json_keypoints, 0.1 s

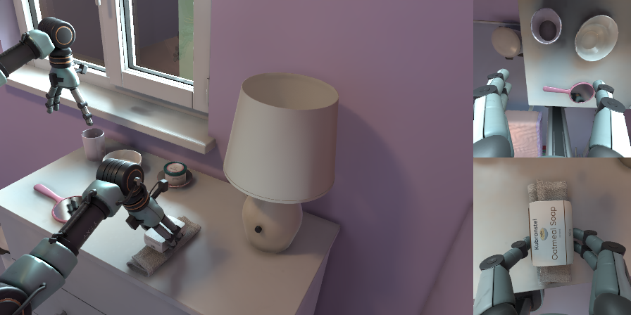R 503 -342 50, 40 -9 -91, -7 -100 7, 57, tips 0 -38 145, 12 37 146, -12 36 147. L 640 92 198, 0 0 -100, 0 -100 0, 126, tips 0 75 145, 12 -74 147, -12 -74 147. Camera -65 -816 728, 76 38 -52, 48 -87 6
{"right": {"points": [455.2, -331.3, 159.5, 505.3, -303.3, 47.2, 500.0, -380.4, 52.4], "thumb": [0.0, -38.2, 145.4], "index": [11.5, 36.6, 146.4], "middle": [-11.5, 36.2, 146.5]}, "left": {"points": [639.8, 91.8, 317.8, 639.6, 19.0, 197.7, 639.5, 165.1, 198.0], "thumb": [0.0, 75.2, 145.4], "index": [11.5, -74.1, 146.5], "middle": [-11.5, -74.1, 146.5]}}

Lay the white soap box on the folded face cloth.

{"right": {"points": [454.6, -331.3, 153.6, 504.9, -310.9, 42.2, 500.7, -373.0, 46.3], "thumb": [0.0, -28.8, 144.3], "index": [11.5, 29.0, 145.6], "middle": [-11.5, 29.4, 145.6]}, "left": {"points": [639.7, 91.8, 317.8, 639.7, 18.9, 197.7, 639.6, 165.0, 197.9]}}
